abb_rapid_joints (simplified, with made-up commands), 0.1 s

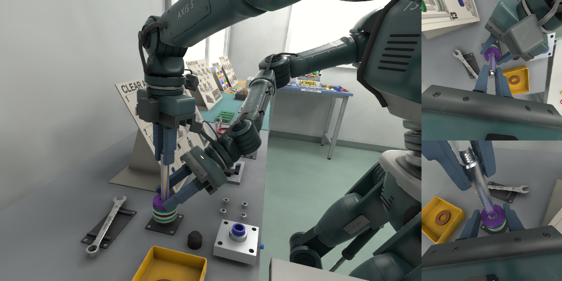R joints 71 -8 -111 68 13 -41 -92, 531 207 847, 67 50 -55, 60 -80 0, 47. L joints 102 35 -116 82 102 -73 104, 534 208 939, 0 2 -100, -86 50 1, 15. Torso joints 411. Base. Camera 376 608 1143, 16 -92 -37, -98 -20 7
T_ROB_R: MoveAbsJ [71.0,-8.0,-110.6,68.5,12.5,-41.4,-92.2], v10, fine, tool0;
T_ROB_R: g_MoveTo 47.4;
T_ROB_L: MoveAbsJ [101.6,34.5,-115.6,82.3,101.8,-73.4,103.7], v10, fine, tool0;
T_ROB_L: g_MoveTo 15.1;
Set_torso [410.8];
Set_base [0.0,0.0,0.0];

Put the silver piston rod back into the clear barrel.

T_ROB_R: g_MoveTo 64.4;
T_ROB_L: MoveAbsJ [101.6,34.6,-115.6,82.3,101.7,-73.2,103.7], v10, fine, tool0;
T_ROB_L: g_MoveTo 0.0;
